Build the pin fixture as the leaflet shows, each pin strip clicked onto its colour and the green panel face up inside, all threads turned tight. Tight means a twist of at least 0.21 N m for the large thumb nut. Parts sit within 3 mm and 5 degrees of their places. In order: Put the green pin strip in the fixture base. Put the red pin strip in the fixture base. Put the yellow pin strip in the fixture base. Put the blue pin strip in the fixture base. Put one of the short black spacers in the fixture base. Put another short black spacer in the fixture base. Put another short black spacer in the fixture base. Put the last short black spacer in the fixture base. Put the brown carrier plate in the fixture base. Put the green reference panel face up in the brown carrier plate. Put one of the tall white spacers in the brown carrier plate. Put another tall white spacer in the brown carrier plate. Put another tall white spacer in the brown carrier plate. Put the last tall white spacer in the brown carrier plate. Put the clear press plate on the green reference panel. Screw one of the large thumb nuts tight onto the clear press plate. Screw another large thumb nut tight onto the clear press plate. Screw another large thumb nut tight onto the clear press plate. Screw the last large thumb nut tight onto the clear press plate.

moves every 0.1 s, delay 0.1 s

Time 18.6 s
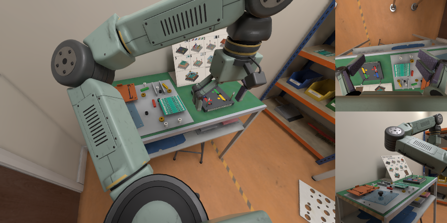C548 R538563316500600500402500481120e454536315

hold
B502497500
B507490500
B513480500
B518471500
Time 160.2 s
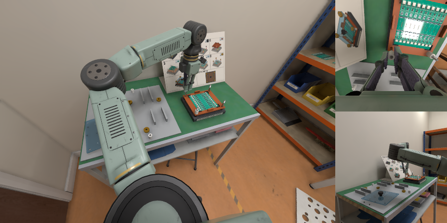C548 R526599382500600500544500410015e457551324

R500515500
R500509500
hold
R500500500
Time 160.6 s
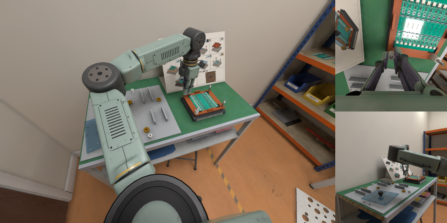C548 R526603382500600500544500410015e457553324

hold
R500501500
R500505500
R500509500
R500512500
R500511500
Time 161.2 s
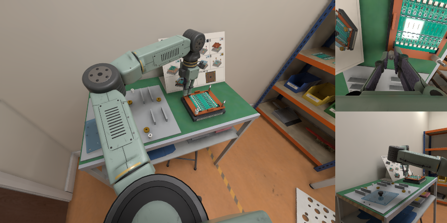C548 R526605382500600500544500410015e456554325

R500507500
hold
hold
R500500500500500500511
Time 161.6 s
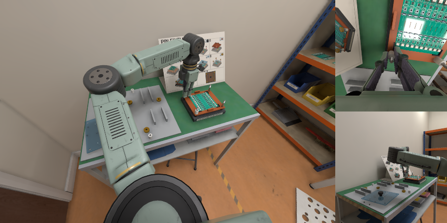C548 R526607382500600500544500410015e456555325

R500497500
R500487500
R499474500
R499463500
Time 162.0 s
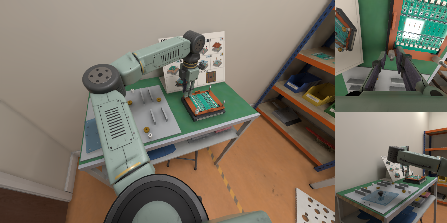C548 R526602382500600500544500410026e457553324

R497458501
R489466503
R478477506
R463490509
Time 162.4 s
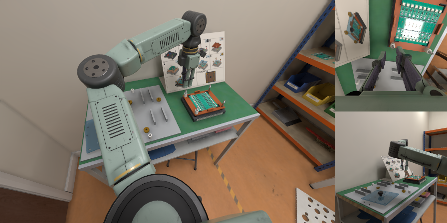C548 R521588383500600500544500410026e457546322

R452497512
R444500514
R440501515
R439501515
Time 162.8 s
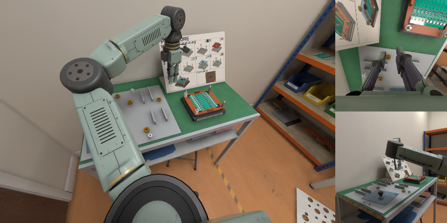C548 R500587388500600500544500410026e448547317

R437502516
R437505516
R438512516
R438524516
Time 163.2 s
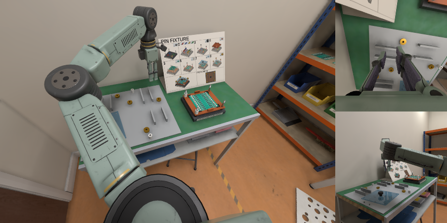C548 R474590395500600500544500410026e442550313

R440534515
R447538513
R456537511
R471527508
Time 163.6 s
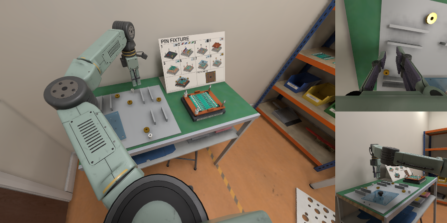C548 R452604400501600499544499410026e438558312

R481517505
R491508503
hold
hold
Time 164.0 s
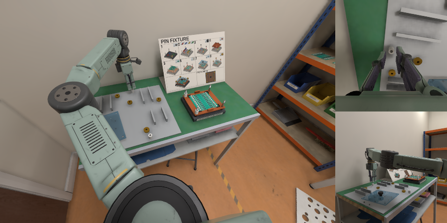C548 R447609402500600500544500410026e437560313

hold
R501503499
R502507499
R502514500
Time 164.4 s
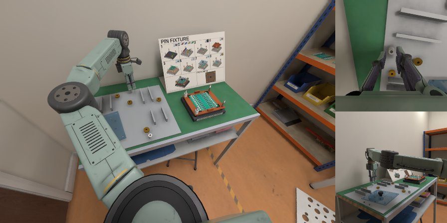C548 R447610401500600500544500410026e437561312

R501518500
R500516500
R500511500
hold
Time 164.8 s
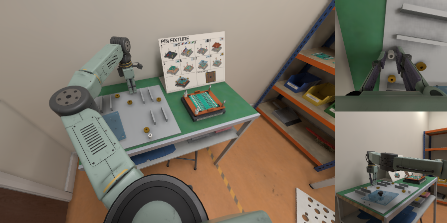C548 R447616401500600500544500410026e436564312

hold
R500500500
hold
R500500500500500500474
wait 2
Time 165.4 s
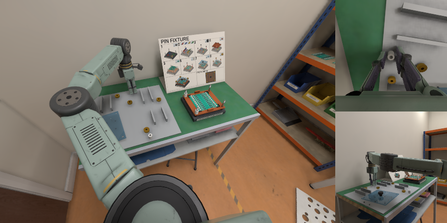C548 R447616401500600500544500410021e436564312

hold
hold
hold
hold
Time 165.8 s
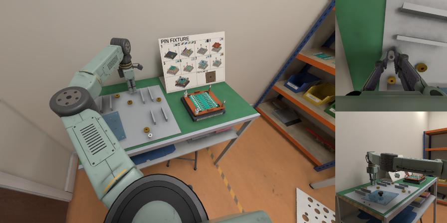C548 R447616401500600500544500410015e436564312

hold
R500499500
R500494500
R501486500
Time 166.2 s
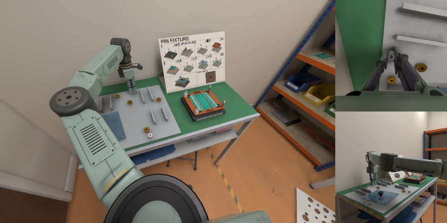C548 R447616401500600500544500410014e436564312

R505474500
R510463499
R520456498
R531454498
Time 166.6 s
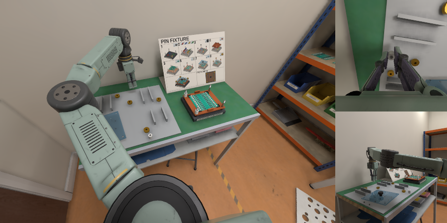C548 R451602401500600500545500410014e438557313

R545460497
R553469497e518486510
R558482496e517494511
R558492496
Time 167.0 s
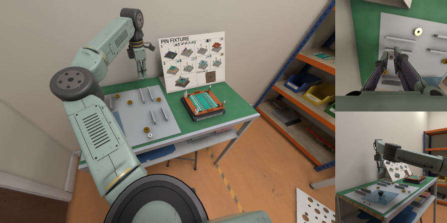C548 R472589400499600500544501410014e445550316

R559499496
R560500496
R559501496
R559500496
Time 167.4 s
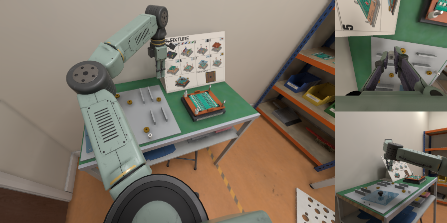C548 R496588398499600500544500410014e454549322

R560500496
R559500496
R559500495
R558500495
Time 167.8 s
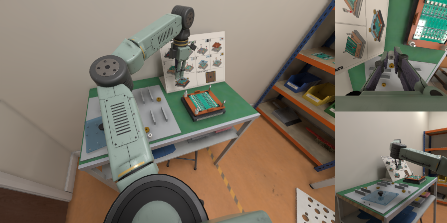C548 R521588396499600500544500410014e466549328

R558500496
R560500496
R556501496
R554503496
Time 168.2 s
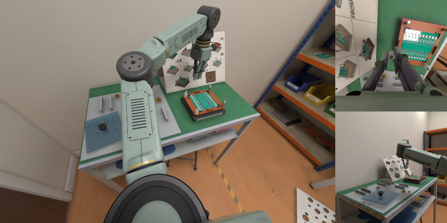C548 R545588394500600500544500410014e483548332

R544508497
R535513498
R521513499
R512510499
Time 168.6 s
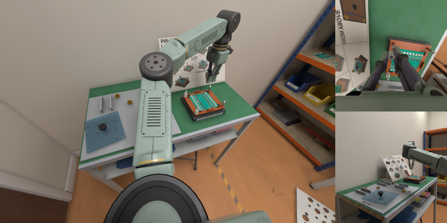C548 R560593393499600500544500410014e495550334

R504506499
R501503500
hold
hold
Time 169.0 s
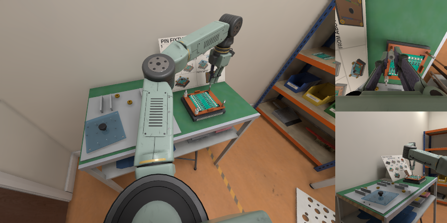C548 R561594393500600500544500410014e495551334

R500501500500500500507
R500502499
R500505500
R500507500
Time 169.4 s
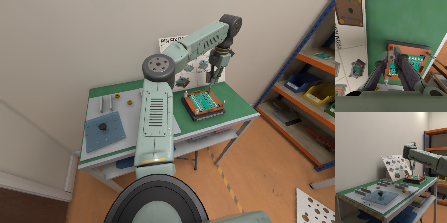C548 R561595393500600500544500410015e495552334

R500510500
R500512500
R500514500
R500515500
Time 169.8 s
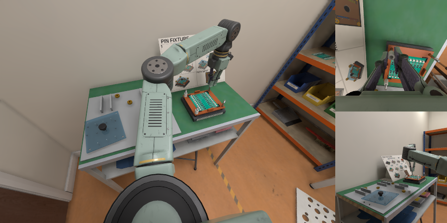C548 R561600393500600500544500410015e494554335

R500510500
hold
hold
hold
hold
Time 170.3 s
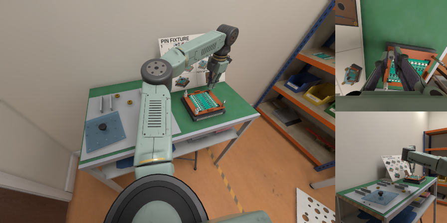C548 R561603393500600500544500410015e493555335

R500504500
R500509500
R500513500
R500512500
R500507500
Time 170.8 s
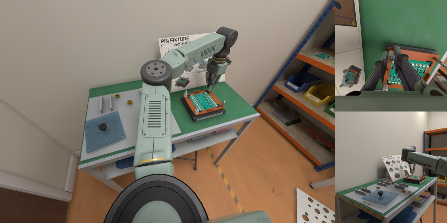C548 R561606393500600500544500410015e492557336

hold
hold
R500500500500500500511
R500497500
